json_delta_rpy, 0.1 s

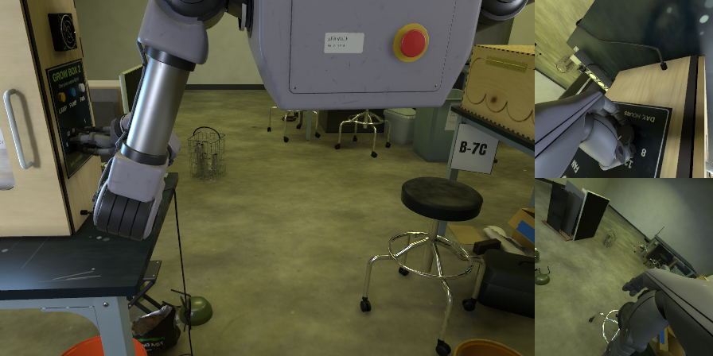R 487 -385 369, 0 0 -100, 100 0 0, 96, tips 15 -12 123, 26 105 124, 5 106 125, -16 106 122, -40 102 103. L 401 536 211, 9 100 0, -76 7 64, 21, tips 15 -28 124, 22 -66 125, 5 -63 125, -12 -59 122, -31 -60 109. Base. Camera -590 202 526, 91 -13 -40, -14 -99 1

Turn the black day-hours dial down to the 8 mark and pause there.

{"left": {"rotation": {"roll": -0.4, "pitch": -2.0, "yaw": 0.0}, "grip": 0.07}}
